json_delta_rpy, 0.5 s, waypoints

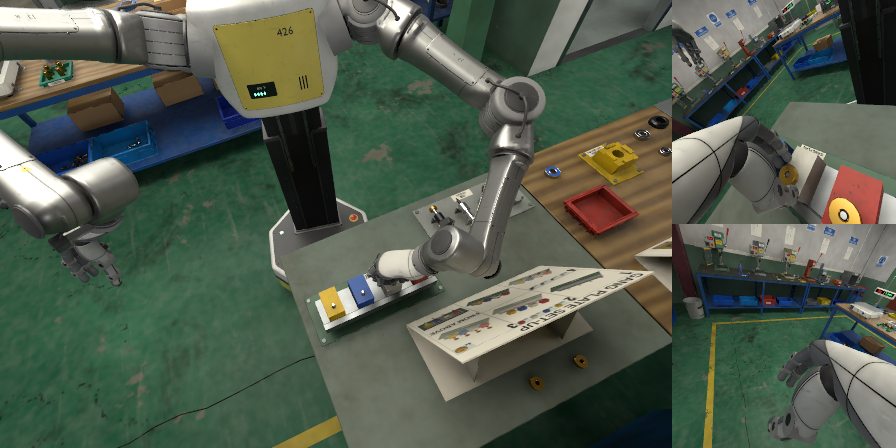R 540 -401 338, 35 -12 -93, -49 -87 -7, 51, tips 13 17 134, 26 84 135, 7 84 136, -11 43 71. L 571 178 110, -1 1 -100, 35 94 0, 33, tips 15 -26 134, 25 -75 135, 7 -75 135, -11 -43 71. Base. Camera 886 43 880, -55 3 -84, 18 98 -9

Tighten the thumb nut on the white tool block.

{"right": {"position": {"x": 0.8, "y": -0.8, "z": -0.7}, "thumb": {"thumb_x": -0.3, "thumb_y": 0.3, "thumb_z": 0.0}, "index": {"index_x": 0.0, "index_y": 0.7, "index_z": 0.0}, "middle": {"middle_x": 0.3, "middle_y": 0.3, "middle_z": 0.0}, "ring": {"ring_x": 0.0, "ring_y": 0.3, "ring_z": -0.8}}, "left": {"position": {"x": 1.1, "y": -0.4, "z": -3.8}, "rotation": {"roll": -0.3, "pitch": -0.4, "yaw": 2.5}, "grip": 0.22, "thumb": {"thumb_x": 0.6, "thumb_y": -3.8, "thumb_z": -0.8}, "index": {"index_x": 0.1, "index_y": 5.5, "index_z": 0.1}, "middle": {"middle_x": 0.0, "middle_y": 5.7, "middle_z": 0.1}, "ring": {"ring_x": -0.1, "ring_y": -0.5, "ring_z": -0.7}}}
